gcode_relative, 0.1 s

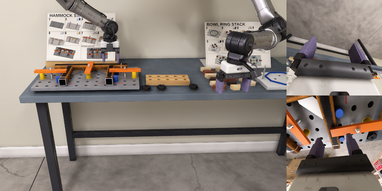R -110 -353 139, 0 0 -100, 16 99 0, 64. L 446 49 179, 0 0 -100, 0 -100 0, 94. Base. Camera 1278 -462 593, -88 18 -44, 20 98 0

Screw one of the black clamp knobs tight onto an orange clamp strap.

T1 G91 G1 X11.8 Y20.4 Z-0.7
